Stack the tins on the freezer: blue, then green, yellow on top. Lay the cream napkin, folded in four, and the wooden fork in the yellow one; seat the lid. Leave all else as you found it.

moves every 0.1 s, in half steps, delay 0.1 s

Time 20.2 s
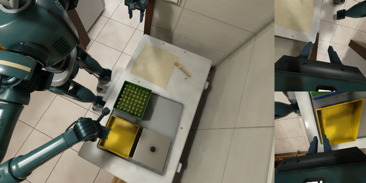C572 R460666254500600500594500465018e393605219 L502649406500600500409500542055e464609470

hold
hold
R502520501498502499500
R502540501500504500500
R502554501500506500500
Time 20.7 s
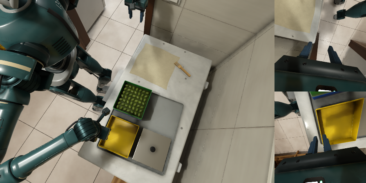C572 R460668253501600499594499465018e394605219 L502649406500600500409500542055e464609470

R502554501
R502552501500502500500
R500546500
R500538500
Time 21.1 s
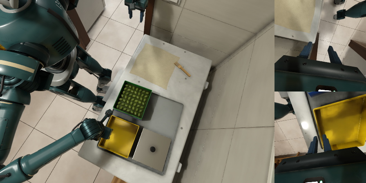C572 R460679254500600500593500462018e397606218 L502649406500600500409500542055e464609470

R500530500
R500518500
hold
hold
